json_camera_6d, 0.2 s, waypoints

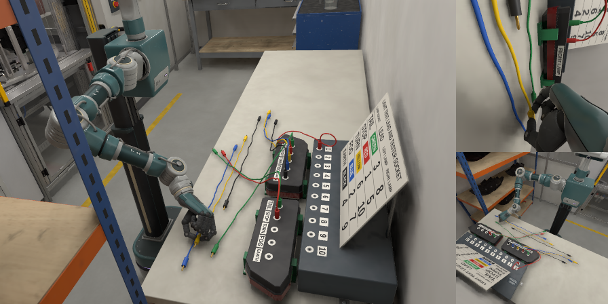R -89 259 1022, -13 97 -22, 96 7 -28, 0, tips 17 36 106, 19 59 108, 7 44 64, -10 41 57, -22 41 52. Base. Camera 788, -10 -83 -55
{"arm": {"position": [-0.089, 0.259, 1.022], "rotation": [0.253, 0.250, 0.935, 0.959, 0.066, -0.277], "gripper": 0.000, "thumb": [0.017, 0.036, 0.106], "index": [0.019, 0.059, 0.108], "middle": [0.007, 0.044, 0.064], "ring": [-0.010, 0.041, 0.057], "little": [-0.022, 0.041, 0.052]}, "base": [0.000, 0.000, 0.000]}

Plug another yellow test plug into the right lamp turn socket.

{"arm": {"position": [-0.086, 0.248, 1.015], "rotation": [0.253, 0.251, 0.934, 0.959, 0.066, -0.277], "gripper": 0.000, "thumb": [0.020, 0.053, 0.095], "index": [0.022, 0.042, 0.097], "middle": [0.007, 0.044, 0.063], "ring": [-0.011, 0.042, 0.056], "little": [-0.021, 0.041, 0.051]}, "base": [0.000, 0.000, 0.000]}
